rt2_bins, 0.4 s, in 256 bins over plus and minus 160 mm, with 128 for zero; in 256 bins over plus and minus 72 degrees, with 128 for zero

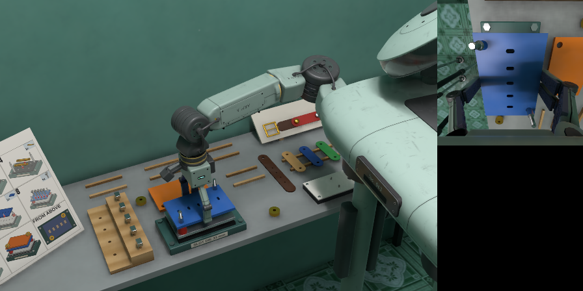R 494 355 859, 0 -1 -100, 99 13 0, 104. Base. Camera -557 571 1774, 80 -21 -57, -29 -96 -5

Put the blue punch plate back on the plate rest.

0 128 128 152 129 128 128 63 128 128 128
